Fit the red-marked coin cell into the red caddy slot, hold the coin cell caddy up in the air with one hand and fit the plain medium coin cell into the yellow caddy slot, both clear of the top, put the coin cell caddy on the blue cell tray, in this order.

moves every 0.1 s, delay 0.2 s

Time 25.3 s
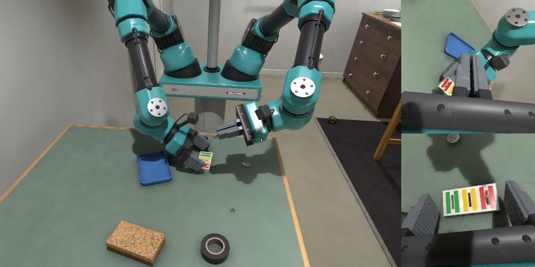C534 R505628411582556485483500402093 L512593392405528488474445579002

hold
hold
R500500500500500500477
hold
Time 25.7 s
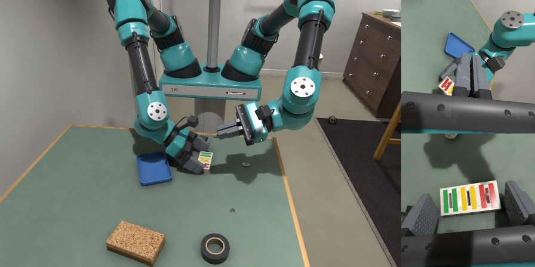C534 R505630411582556485482500402093 L512593392405528488474445579002

hold
hold
hold
hold
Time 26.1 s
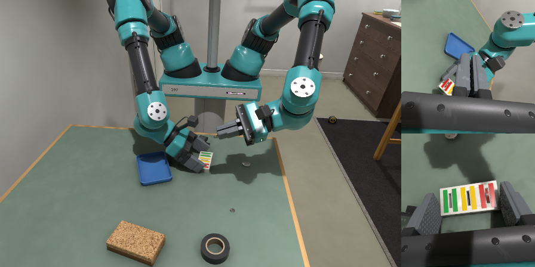C534 R505630410582556485482500402081 L512593392405528488474445579002

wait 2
R500496500
R500489500 L499500500
R498479500 L493500502497500499500
R493473499500498500500 L485501504495500498500
R483472497500495500500 L471501507491501497500
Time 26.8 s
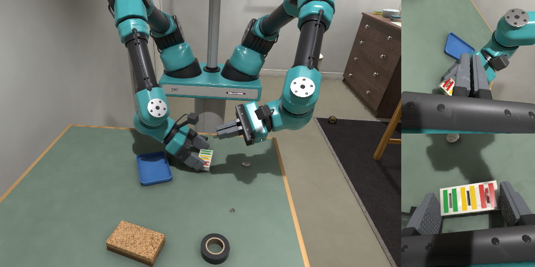C534 R505627411582556485482500402081 L512593392405528488474445579002

R473476495500491500500 L460502509487501496500
R462481493500488500500 L452502512484501495500
R456485492500485500500 L450503512483500495500
R452488492500484500500 L448503513483501495500
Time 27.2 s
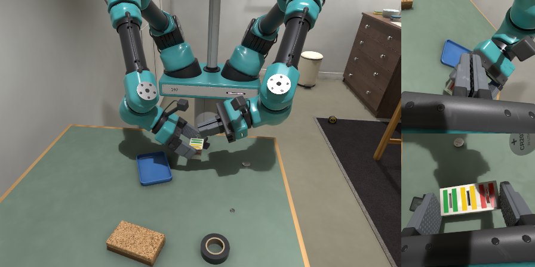C534 R496616409583556493492500400081 L498594396406530484473460587002

R452489492500484500500 L449502513484501495500
R454490492500485500500 L450501512484501495500
R459491493501487500500 L455502511485501496500
R471494495501490500500 L468502508489500497500
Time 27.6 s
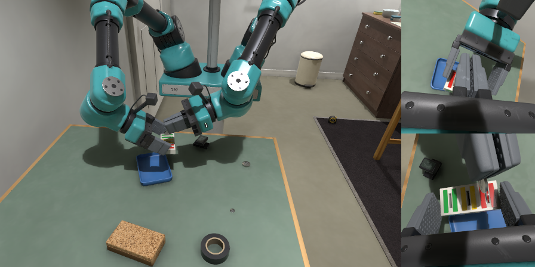C534 R475610407582556512515499401081 L476595402408532477472485595002

R481496497500493500500 L479501505493500498500
R493498499 L491500503
R498499499 L497500501
L500500500
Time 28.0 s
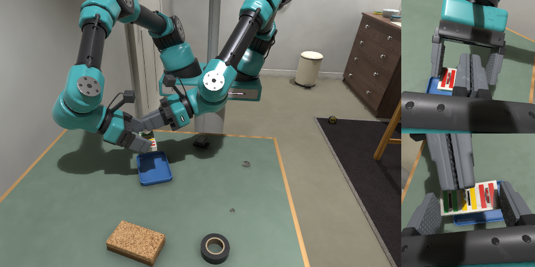C534 R464608405580556523528500404081 L463596405409531473472500596002

hold
hold
R500500500 L500503499
L499505499
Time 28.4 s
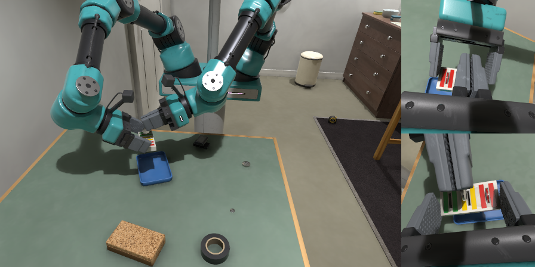C534 R463608405580556523528500404081 L463596405409531473472500596002

L499506499
L499505499501501500500
L500504499
hold
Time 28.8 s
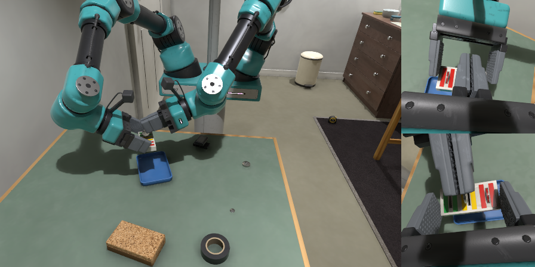C534 R463608405580556523528500404081 L463598405409531474472500596002

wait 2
L500501500
L500502500
L500504500
L501506500
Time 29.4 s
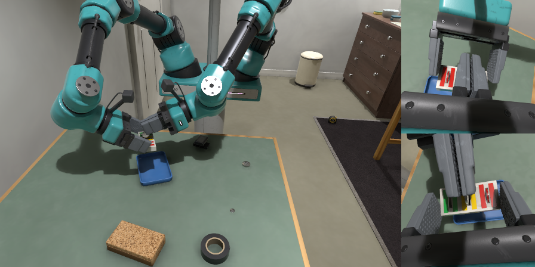C534 R463608405580556523528500404081 L463599405409532474473499596002

L500507500
L500507501
L500506501
L500504500
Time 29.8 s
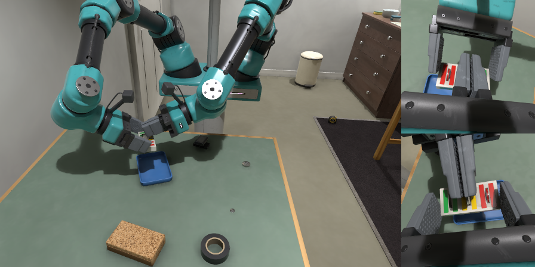C534 R463608405580556523528500404081 L463601405409532474473499596002

hold
hold
hold
L500500500500500500510
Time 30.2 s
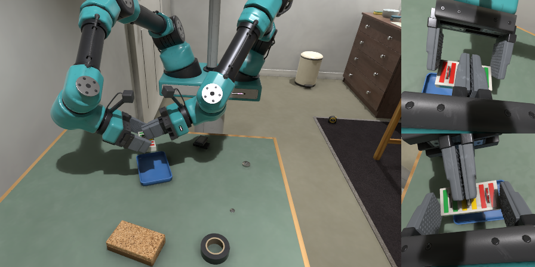C534 R463608405580556523528500404081 L463603405409532474473499596002

hold
hold
hold
hold
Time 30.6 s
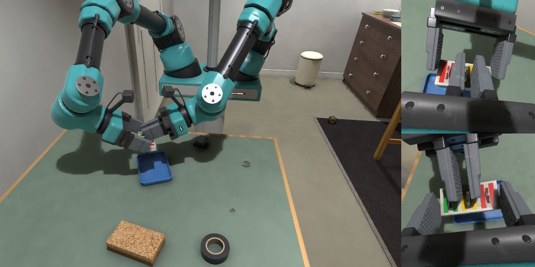C534 R463608405580556523528500404081 L463603405409532474473499596012

hold
L501495501
L504490502
L512483504500499500500
R500501500 L521479506500499499540
R502506500 L533479509501497498540
R505514499 L542485512502495496540
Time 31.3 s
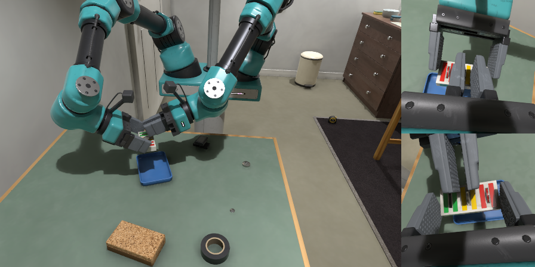C534 R463608405580556523528500404081 L465599406409532474472499596012

R508524498 L548490513503493495540
R508531498 L545494512503492495540
R506528499 L535497509503494496540
R503519500 L522499506502496498540
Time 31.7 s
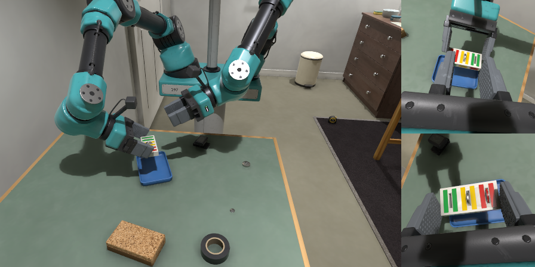C534 R465613404580556523528500404081 L482591410413537468465499594040

R501509500 L510500503501498499535
hold
hold
hold
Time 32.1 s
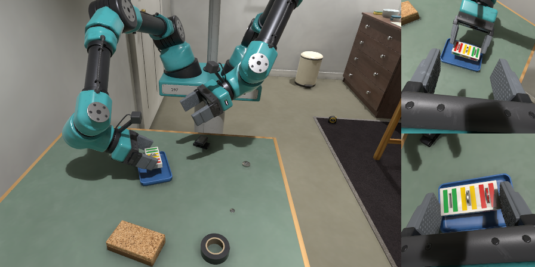C534 R467622404580556523528500404081 L493591412416541463459498591076

R500503498
R500506497
R501510497499499500500
R501513497
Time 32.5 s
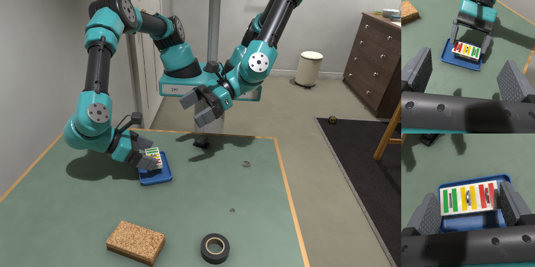C534 R467623404580556523528500404081 L493591413416541463459498591093

R501513498500500501500
R500509499
R499506500
R499504500
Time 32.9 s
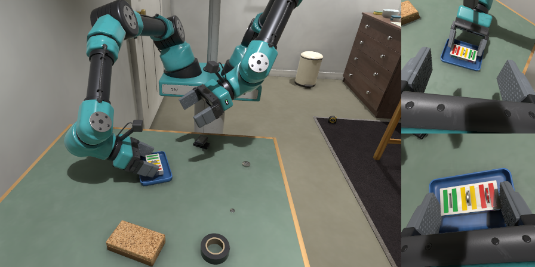C534 R467628403579556524529499404081 L493591412416541463459498591093

hold
hold
R501502500500500500510
R501502500500500500508
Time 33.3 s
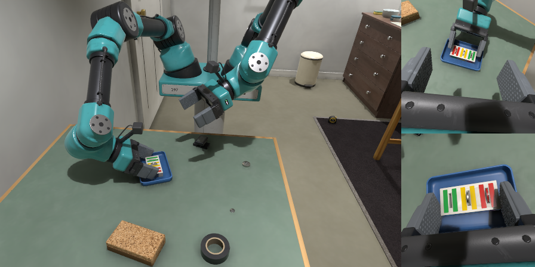C534 R467629403579556523529500404081 L493591412416541463459498591093

hold
hold
R500501500
R500500500
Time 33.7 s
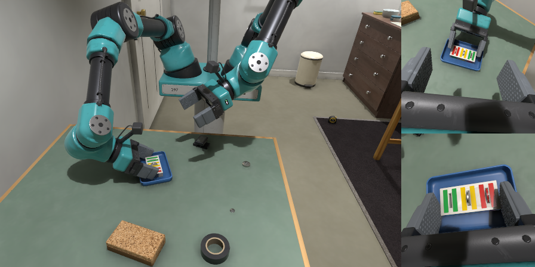C534 R467629403579556523529500404081 L493591413416541463459498591093

hold
hold
R500497500
R500492500
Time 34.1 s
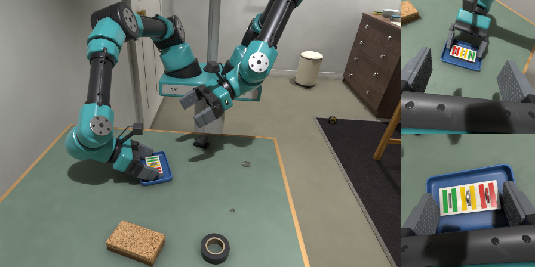C534 R467630403579556523529500404089 L493591412416541463459498591093

R498485499
R495478498500500500505
R489470497
R484465495
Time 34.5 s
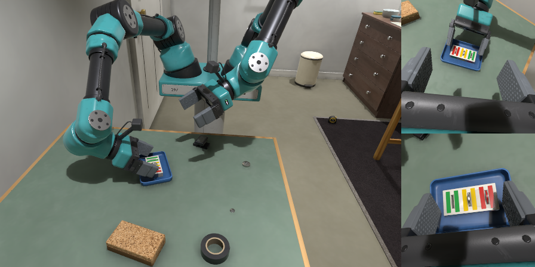C534 R467625402579556523529500404089 L493591412416541463459498591093

R479464493
R479467493
R483475494
R490484496
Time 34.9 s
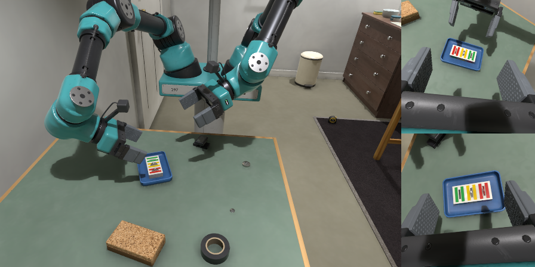C534 R459611400579557523529500404094 L493591412416541463459498591093

R496494498
R499498500
hold
hold
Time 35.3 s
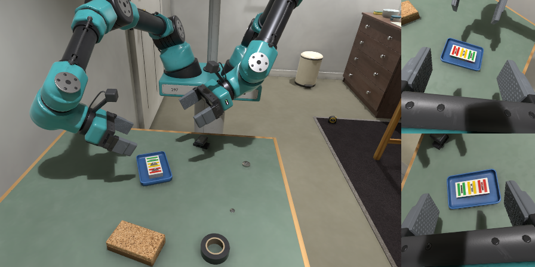C534 R455605399579556523529500404094 L493591412416541463459498591093

hold
hold
hold
hold
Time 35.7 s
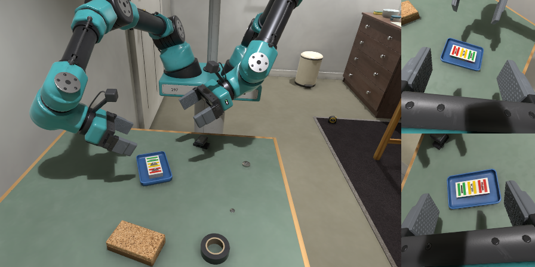C534 R455605399579556523529500404094 L493591412416541463459498591093

hold
hold
hold
hold
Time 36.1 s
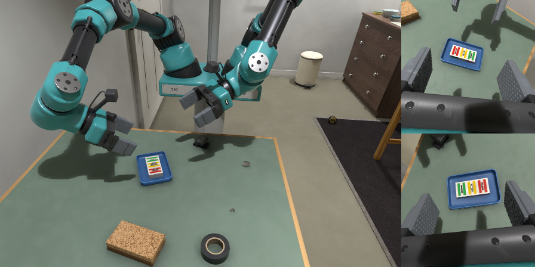C534 R455605399579556523529500404094 L493591412416541463459498591093

done
